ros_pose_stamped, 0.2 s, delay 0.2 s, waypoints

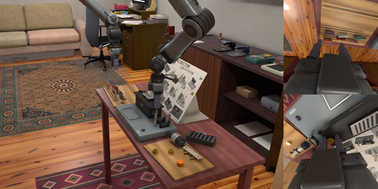R 226 -126 120, 0 0 -100, 51 86 0, 28. L 268 398 171, 0 0 -100, -27 -96 0, 59. Base. Camera -540 -1175 718, 50 77 -39, 84 -54 1
right_pose: {position: {x: 0.2262, y: -0.1263, z: 0.1199}, orientation: {x: 0.262, y: 0.965, z: 0.002, w: 0.001}}
right_gripper: {position: 0.0284}
left_pose: {position: {x: 0.2677, y: 0.3980, z: 0.1710}, orientation: {x: 0.991, y: -0.137, z: -0.001, w: 0.001}}
left_gripper: {position: 0.0592}
base: {forward: 0.0000, left: 0.0000, turn_left: 0.000}

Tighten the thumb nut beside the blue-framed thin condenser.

right_pose: {position: {x: 0.2256, y: -0.1268, z: 0.1202}, orientation: {x: 0.165, y: 0.986, z: 0.002, w: -0.004}}
right_gripper: {position: 0.0004}
left_pose: {position: {x: 0.2677, y: 0.3981, z: 0.1710}, orientation: {x: 0.991, y: -0.137, z: -0.001, w: 0.001}}
base: {forward: 0.0000, left: 0.0004, turn_left: 0.000}
